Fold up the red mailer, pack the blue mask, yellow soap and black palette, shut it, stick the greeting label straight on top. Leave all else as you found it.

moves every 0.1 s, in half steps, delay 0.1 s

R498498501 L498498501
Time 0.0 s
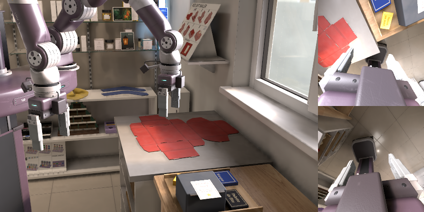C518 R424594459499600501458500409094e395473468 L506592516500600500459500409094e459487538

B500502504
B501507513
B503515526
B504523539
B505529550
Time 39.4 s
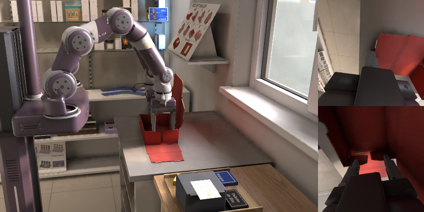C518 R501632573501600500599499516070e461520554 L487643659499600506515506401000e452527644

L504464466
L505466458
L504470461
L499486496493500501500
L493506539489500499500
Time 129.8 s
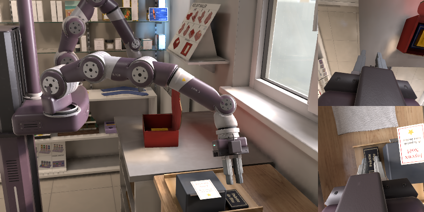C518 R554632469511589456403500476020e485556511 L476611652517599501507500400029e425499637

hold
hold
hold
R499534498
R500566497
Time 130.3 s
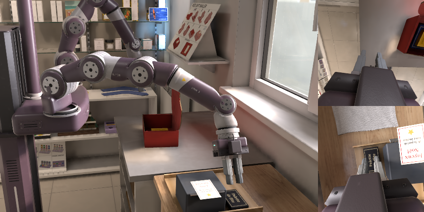C518 R554635469511589456403500476020e485558511 L476611653517598501507500400029e426499637

R500562500
R498538501
R498516501
R495514504
R488514517
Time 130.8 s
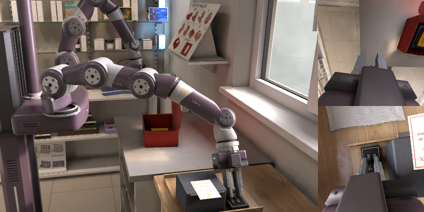C518 R554643468512589455403500476020e486565511 L475611653517598501507500400029e426499637

R481514533
R475514543
R477514544
R477514544
R475516543504500502500
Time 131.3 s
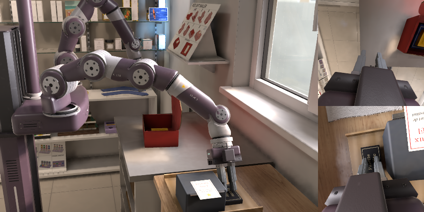C518 R551643477512588455403501476020e485558515 L476611653517599501507500400029e426499637

R475516543
R476516540
R476516540
R476516540
R483516527
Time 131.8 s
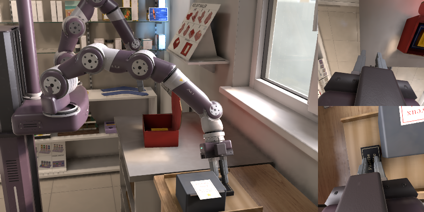C518 R546643487512589455403501476020e483552521 L476611653517599501507500400029e426499637

R489512512504502502505
R491494508508502504500
R491474508515500506540
R491460515525500506540
R488460523532500508518
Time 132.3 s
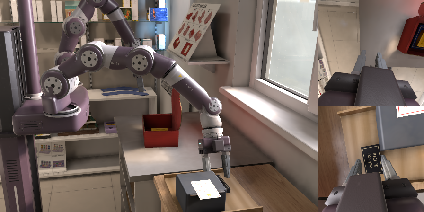C518 R545639492509593465403500476065e482546521 L476611653517599501507500400029e426499637

R491474518525500506500
hold
hold
hold
hold
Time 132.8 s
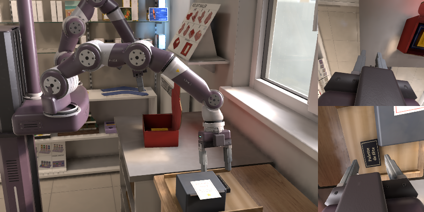C518 R544636494507597475403500476073e481544519 L476611653517599501507500400029e426499637

hold
L497498500
R496498501 L497498500
hold
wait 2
R499524496 Le493508498
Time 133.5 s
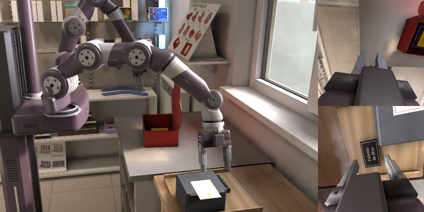C518 R543636494507597475403500476073e481543519 L476611653517599501507500400029e425499637

R501552492
R501556494
R500540497
R497522500
hold
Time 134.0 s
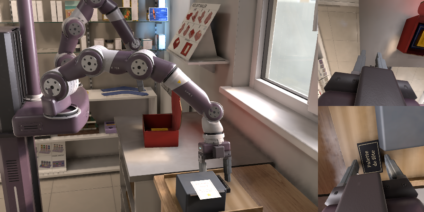C518 R544647493506597475403500476073e483552518 L476611653517599501507500400029e424500637

hold
hold
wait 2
R498504501500500500460
R498504501500500500460
R500502500502500499460
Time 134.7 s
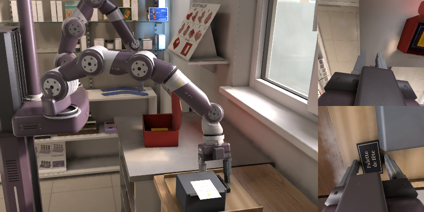C518 R544647493506597475403500476055e483553518 L476611653517598501507500400029e425500637

R497502500502500499490
R497480500500500500490
R497436500500500500490
R493400503502498499500
R483392511500492500500
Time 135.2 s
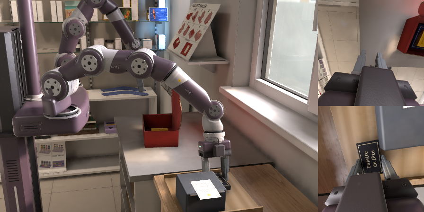C518 R544638493507597475403500476054e481544518 L476611653517599501507500400029e424500637

R470414524498478501500
R450446540500464503500
R439472552500454503500 L496498501
R436490554500450503500
R436498554501450502500
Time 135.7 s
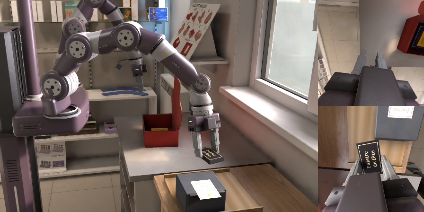C518 R535623500513596477412501452054e471527522 L475611653517599501507500400029e424500637

R437500556501450502500
R439498554501450502500
R437498556501448502500
R436498554501448502500
R436498554498450501500
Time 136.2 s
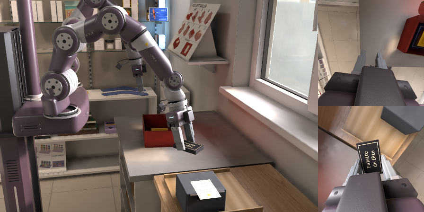C518 R517623516523597487448501414054e456515528 L476611653517599501507500400029e424500637

R437498556498450501500
R437500556501448502500
R438500560501450502500
R441500570501452502500
R452498584501462502500
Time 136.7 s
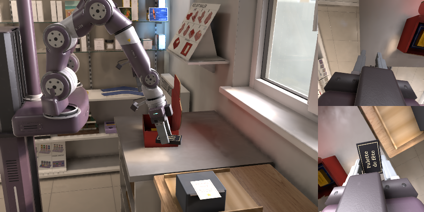C518 R501623532526596497492500400054e446508533 L476611653517599501507500400029e425500637

R468498598501476502500
R481498607
R488498610503496500500
R491498610
R492500609
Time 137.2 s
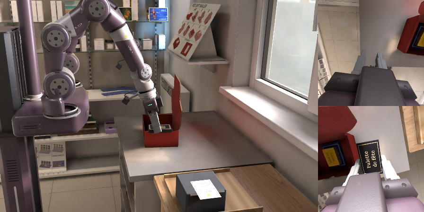C518 R495623558526597501507499400054e443510545 L476611653517599501507500400029e425500637

R492500609
R495500609
R498506607
R504518604
R505518580
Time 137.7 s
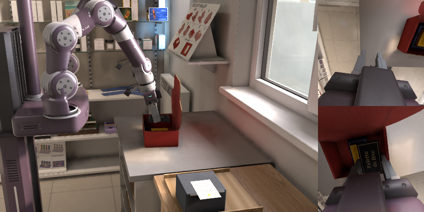C518 R495624586525597501507499400054e445516560 L476611653517599501507500400029e425500637

R503508539
hold
R499496498
hold
hold
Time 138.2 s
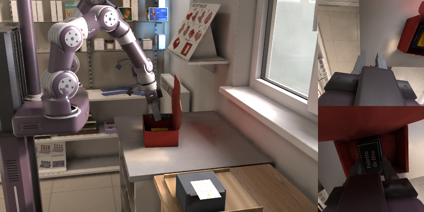C518 R495626594525597502507500400054e446518563 L475611653517599501507500400029e424500637

hold
R502500499 L500498497
L500498497
hold
hold
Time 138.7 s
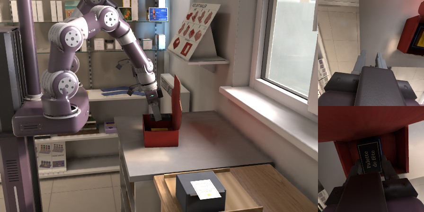C518 R496626594525597502507500400054e446518563 L476611653517599501507500400029e425500637

R499524493
R500548490500498500500
R501556492
R499550496
R497536500
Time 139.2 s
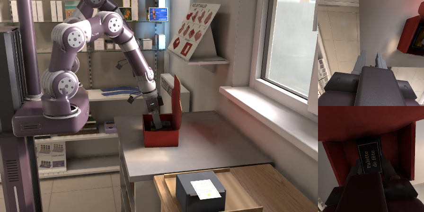C518 R496636593525597502508500400054e449523564 L476611653517599501507500400029e425500637

R496524498
R496510498502500499500
R497506497500500500513
R497506497
hold
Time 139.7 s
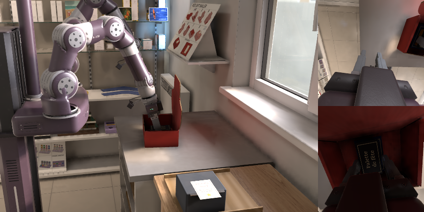C518 R496641593526597502508500400067e451528566 L476611653517599501507500400029e425500637

hold
hold
hold
hold
R499480498
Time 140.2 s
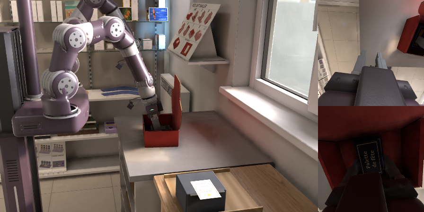C518 R496641593526597502508500400067e451528566 L476611653517599501507500400029e425500637

R499458498
R493436495499500506500
R489422493500500510491
R485416484501500504500
R479420473500500497484
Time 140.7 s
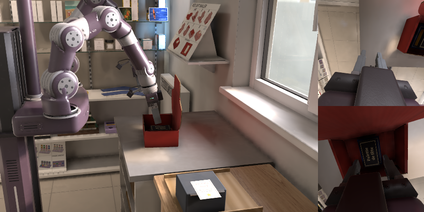C518 R494624591523597503508501400058e445515560 L476611653517599501507500400029e425500637

R474422467500500490500
R471424464500500487491
R471424464500502487500
R472430466498502488500
R482456478499500493500e466474474 Le500502500
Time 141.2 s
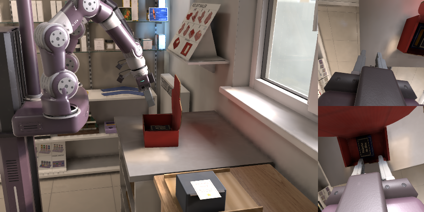C518 R487604583533594503508501400041e428503547 L476611653517599501507500400029e425500637

hold
hold
hold
R503482500488474497493 L519490492501532494507
R507468502478448495486e498482501 L538482487501564489513e501504502
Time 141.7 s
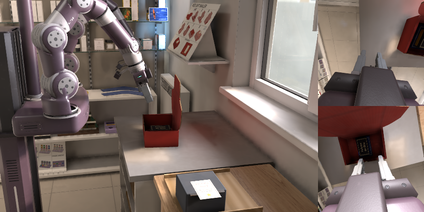C518 R487601582535594503516497401033e427501546 L478611652519598500498500400037e425500637

R510462502472438494500 L544478485502578486500e507506505
R510464502472436494494 L547478485502578486507e511508507
R511464504472436494500 L547480485502578486500e518510509
R510464502472438494493 L546478484500578484506e520514512
R511462504474438493500 L546478484500578484500e526516513
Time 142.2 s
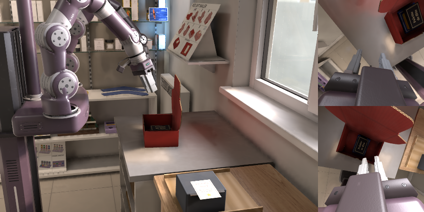C518 R490591583538592501567473431014e425497545 L490605648525596484432506427055e428503639

R510462502472438491495 L546480484502578486508e530520512
R510462502472438491500 L548482480502576486500e538522513
R512464503472438494493 L549486471500572487500
R527462504472438494500 L545502457498556488500
R542460505475442494500 L536518443499536493500
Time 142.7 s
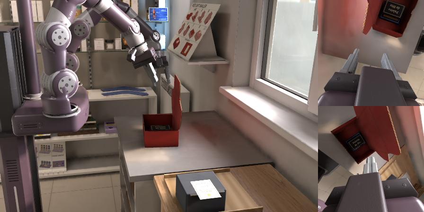C518 R494582585542591502589459482000e424495544 L502602643520593470403515481063e436507641

R562466504485464497500 L528526436501516494500
R575476504493486498500 L520526438500504497460
R551488503 L509518460499500498460
R517494502 L502506486499498498460
L496498498500498500469
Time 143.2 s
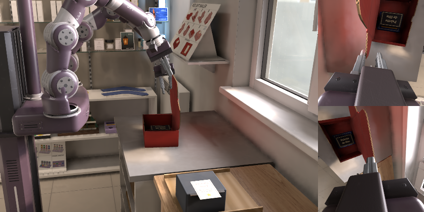C518 R509576586543590504590457507000e431496547 L509608630519593467402517492022e443512637

L494496499500500500500
hold
hold
hold
L499498498
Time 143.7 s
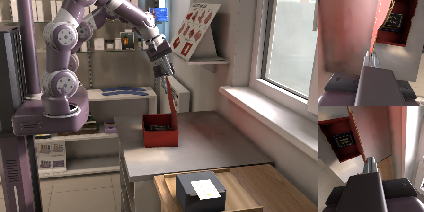C518 R508576586544590504590456507000e431496547 L508608630518593467402517492002e443512636

hold
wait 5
R510526500
R518554501
R499554498
R469540497
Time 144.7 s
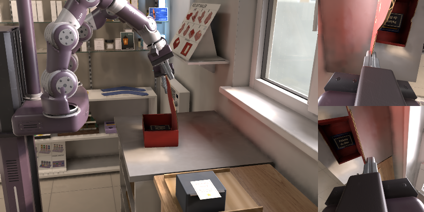C518 R511584586543590503590457507000e435498549 L508608630519593467402517492002e443512636

R451534496502498499500
R449542494
R461558496
R480568498
R500570500
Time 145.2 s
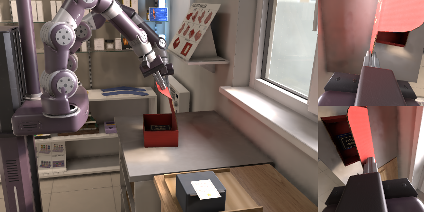C518 R501593585545589504589455507000e432499549 L508608629520593468402518492002e443512636

R511562501
R507540499
R497512497
R491466495
R487428487501500504510
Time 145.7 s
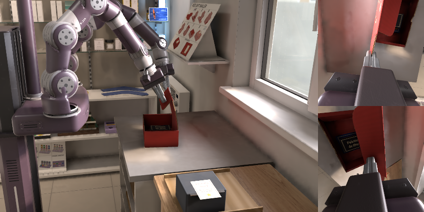C518 R502605586544590504589456507000e437503553 L508608630519593467402517492002e443512636

R496422463504498512509e465470454
R508438437508496519506e480480449
R520464420516494523500e503486456 Le501504502
R528486413519492523508
R532504412520492522500
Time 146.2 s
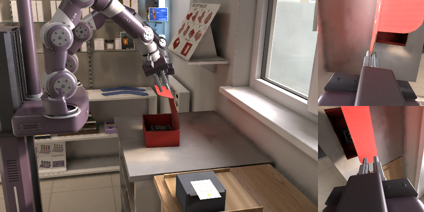C518 R503589574533594512594466507016e431497542 L508608630519593468402517492002e443513636

R532516415521492519500
R529542433524494517500
R525560454524494514500
R515544477513496507500
R505516493
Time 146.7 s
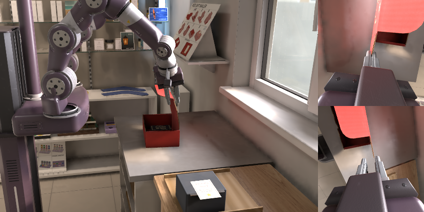C518 R512599554513592536598483508024e449504532 L508608629519593468402517492002e443513636

hold
hold
hold
hold
hold
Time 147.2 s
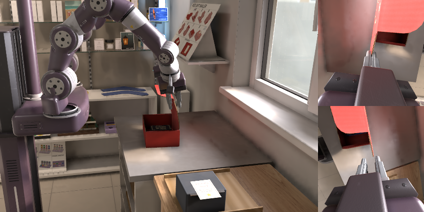C518 R512599554514592536598482508024e449504532 L508608629519593468402517492002e443513636

hold
hold
R502516509 L496498498499498496500
R508536517500498497500 L495500497499496493500
R509542518501498494500
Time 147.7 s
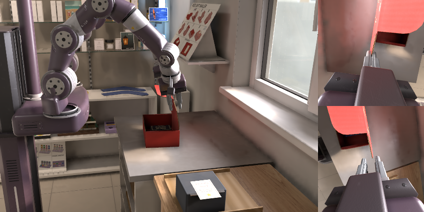C518 R513604556514592536598482509024e452506533 L508608629522592468402520490002e442512636

R510538515501498494476 L496500498500500497500
R505522509
L497498500
hold
R497502500502504499500 L499498498500496500500
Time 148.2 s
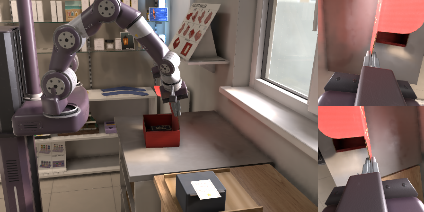C518 R515609558515592536597480510002e454508534 L508608629523592468403521490002e441512636

R491504502504520499500 L492500496496480498500
R483506504508536501500 L483502495492464499500
R478506505511544501500 L478504492489456499500
R477506506511546501500 L477502490489454499500
R478504508511546501500 L477502488490454500500
